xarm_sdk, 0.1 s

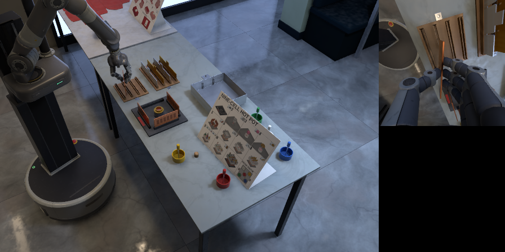R 218 445 946, 7 9 -99, 55 83 11, 0, tips 0 -13 176, 30 9 178, 0 9 179, -30 9 178. Base. Camera 1610 -412 2199, -48 49 -73, 71 70 0
arm.set_servo_cartesian([217.8, 444.9, 946.2, 173.4, 0.2, 146.2])
arm.set_gripper_position(0)
arm.move_thumb(0.0, -12.8, 175.7)
arm.move_index(30.3, 9.1, 178.0)
arm.move_middle(0.0, 9.0, 178.5)
arm.move_ring(-30.3, 9.4, 178.0)
base.move(0.0, 0.0, 0.0)

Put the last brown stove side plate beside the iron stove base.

arm.set_servo_cartesian([254.9, 454.5, 949.0, 172.9, 0.3, 131.7])
arm.move_thumb(0.0, 0.9, 168.9)
arm.move_index(30.3, 1.4, 175.1)
arm.move_middle(0.0, -0.7, 174.7)
arm.move_ring(-30.3, 1.8, 175.0)
